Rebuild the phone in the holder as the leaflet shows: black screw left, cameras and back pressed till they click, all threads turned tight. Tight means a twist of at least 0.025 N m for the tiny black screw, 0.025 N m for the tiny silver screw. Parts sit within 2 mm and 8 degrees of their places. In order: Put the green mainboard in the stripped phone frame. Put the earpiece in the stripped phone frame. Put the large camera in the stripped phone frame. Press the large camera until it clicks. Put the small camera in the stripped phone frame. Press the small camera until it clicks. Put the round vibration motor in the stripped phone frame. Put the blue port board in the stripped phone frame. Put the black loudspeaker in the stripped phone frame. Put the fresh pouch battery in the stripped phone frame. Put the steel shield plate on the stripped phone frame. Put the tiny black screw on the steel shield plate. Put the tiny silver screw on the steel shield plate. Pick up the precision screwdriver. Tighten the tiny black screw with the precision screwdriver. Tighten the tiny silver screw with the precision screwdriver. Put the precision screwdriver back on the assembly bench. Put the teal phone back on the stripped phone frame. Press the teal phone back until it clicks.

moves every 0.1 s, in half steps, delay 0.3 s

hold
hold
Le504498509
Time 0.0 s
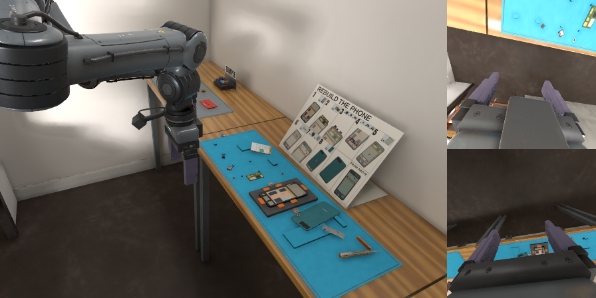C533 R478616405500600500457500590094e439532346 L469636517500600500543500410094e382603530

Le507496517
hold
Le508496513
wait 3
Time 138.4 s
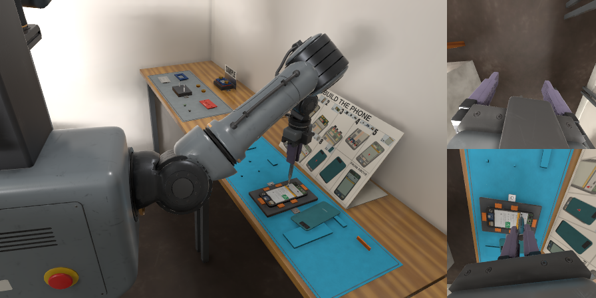C533 R561653471500600500579500562014e546549404 L408700459500600500598500519094e370666381

R500506500500614502500
R500506498500616502500
R500506498500616500500
R500506500500614500500
R500506498500614502500e509518496
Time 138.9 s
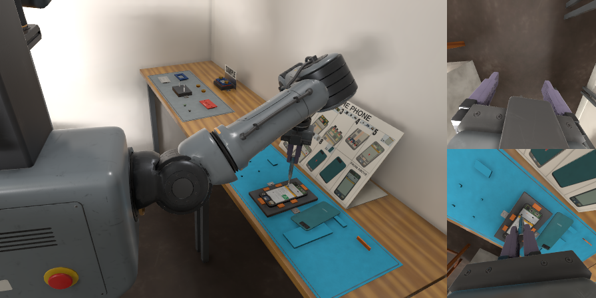C533 R561654471500600500591500459014e551557402 L408700459500600500598500519094e370666381

R500506498500614502500
R500506498500614500500e504506497
R500506498500616500500
R500506498500616500500e500500500
R500506498500614500500e498496500
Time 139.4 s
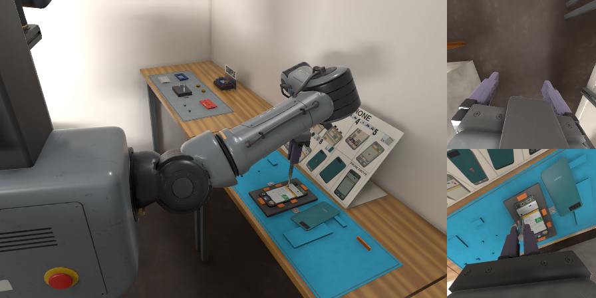C533 R562654471500600500506500400014e554563400 L408700459500600500598500519094e370666381

R500506498500614500500e502502498
R500506498500614500500e500500500
R500506498500614500500
R500506498500614500500e502504500
R500506498500616500500e500498500
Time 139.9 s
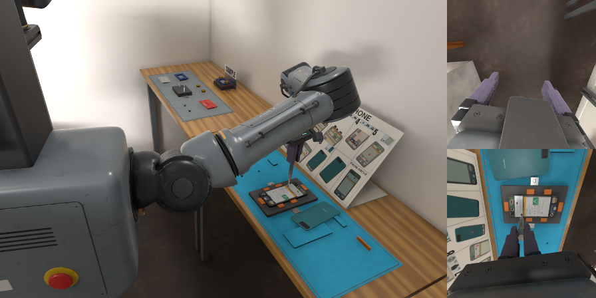C533 R561654471500600500414500449014e554562400 L408700459500600500598500519094e370666381

R500506498500616500500e500500500
R500506498500614500500
R500506498500614500500
R500506498500608500500
R500506498500566500500
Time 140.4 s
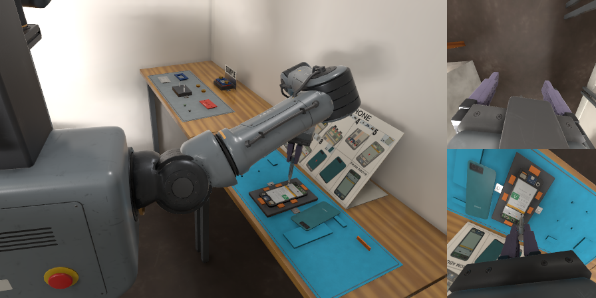C533 R561654471500600500415500553014e554562400 L408700459500600500598500519094e370666381

R500506498500522500500
hold
hold
R500496498500486500500
R498490498500466500500e492476500
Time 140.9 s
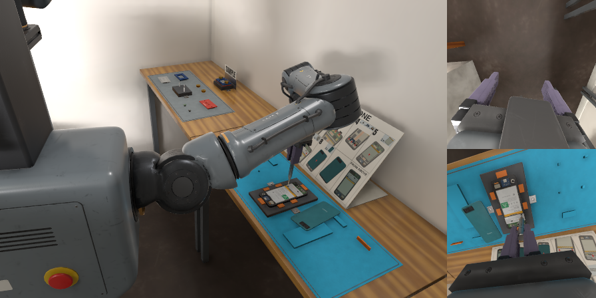C533 R561654471500600500461500592014e556566400 L408700459500600500598500519094e370666381

R498488500500436500500e484460503
R500490500500410500500e483462505
R502496500500396500500
R500498500500392500500
R500498500500390500500
